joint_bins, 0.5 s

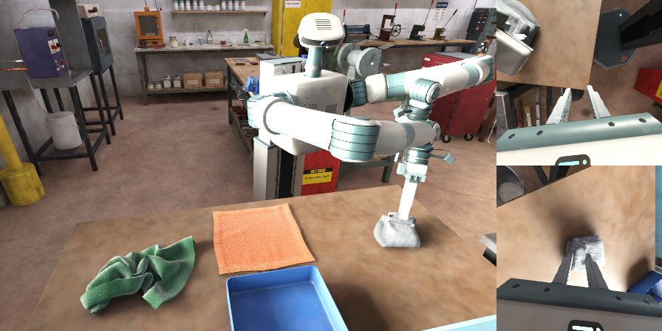R joints 99 8 -100 107 -94 98 63, 540 -10 918, 21 -30 -93, 54 -76 37, 30. L joints 112 43 -97 138 107 -84 -1, 399 172 992, 0 0 -100, -100 8 0, 40. Torso joints 643. Base. Camera 913 -808 1499, -75 45 -49, 52 86 0

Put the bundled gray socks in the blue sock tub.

130 147 147 132 146 120 121 154 128 128 128 128 128 128 128 79 127 128 128 128
